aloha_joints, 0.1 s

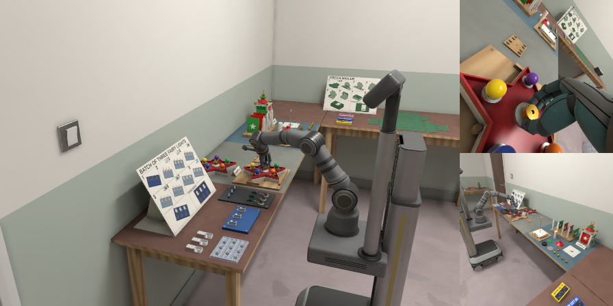R joints 0 30 -26 80 -26 69 90, 478 -253 839, -1 0 -100, -24 -97 0, 26, tips 12 20 104, 20 59 106, 5 59 106. Torso joints 351. Base. Camera 17 1524 1640, 32 -87 -37, -94 -34 -1
[-0.003, 0.518, -0.462, 1.396, -0.446, 1.209, 1.564, 0.32, 0.012, 0.020, 0.104, 0.020, 0.059, 0.106, 0.005, 0.059, 0.106, 0.351, 0.000, 0.000, 0.000]

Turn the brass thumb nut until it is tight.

[0.055, 0.299, -0.398, 1.683, -0.505, 0.800, 1.140, 0.36, 0.012, 0.018, 0.105, 0.020, 0.060, 0.106, 0.005, 0.059, 0.106, 0.351, 0.000, 0.000, 0.000]
